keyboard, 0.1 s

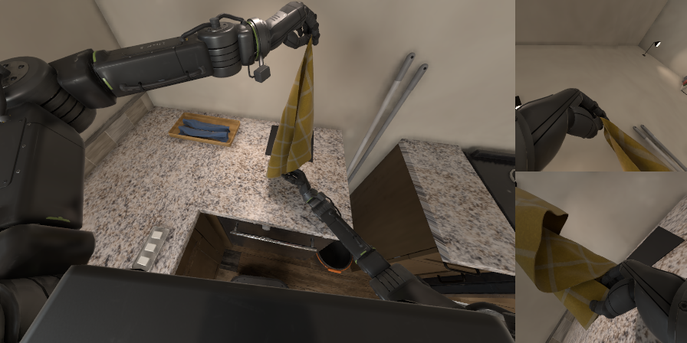R 108 562 394, -95 -18 27, 28 0 96, 15, tips 13 26 104, 18 53 105, 3 55 105, -10 52 102, -23 54 92. L 117 139 441, 74 54 39, -48 84 -26, 0, tips 11 -49 97, 18 -43 104, 2 -44 104, -10 -41 102, -23 -43 92. Base. Head 6 54. Camera 1603, 0 81 58, 100 0 0

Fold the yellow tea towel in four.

R> l1 x7 thumb 0 3 0 index 0 -1 0
